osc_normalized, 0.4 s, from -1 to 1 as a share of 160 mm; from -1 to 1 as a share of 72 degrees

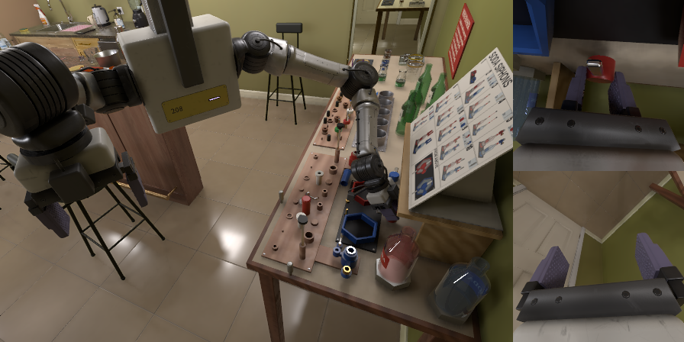R 567 -253 485, 0 0 -100, 0 100 0, 94. L 547 435 42, 55 27 -79, -45 89 0, 33. Base. Camera 910 -150 751, -71 28 -65, 44 89 -10

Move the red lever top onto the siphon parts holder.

[0.000, 0.000, 0.000, 0.000, 0.000, 0.000, -1.00, -0.313, -0.076, 0.189, -0.008, 0.025, -0.135, 0.41, 0.000, 0.000, 0.000]
